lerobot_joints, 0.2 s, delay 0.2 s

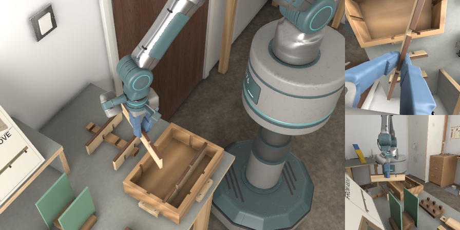R joints -20 43 96 -1 40 90, 585 196 146, 1 0 -100, 94 35 1, 8. Torso joints 279. Base. Camera 622 953 1151, -11 -62 -78, -98 18 0
{"j1.pos": -19.6, "j2.pos": 43.3, "j3.pos": 95.7, "j4.pos": -0.7, "j5.pos": 40.4, "j6.pos": 89.8, "grip.pos": 9, "t1.pos": 278.9, "forward.pos": 0.0, "left.pos": 0.0, "turn_left.pos": 0.0}

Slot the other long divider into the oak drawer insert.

{"j1.pos": -26.4, "j2.pos": 40.4, "j3.pos": 101.7, "j4.pos": -0.8, "j5.pos": 37.6, "j6.pos": 139.5, "grip.pos": 0, "t1.pos": 279.0, "forward.pos": 0.0, "left.pos": -0.1, "turn_left.pos": 0.0}
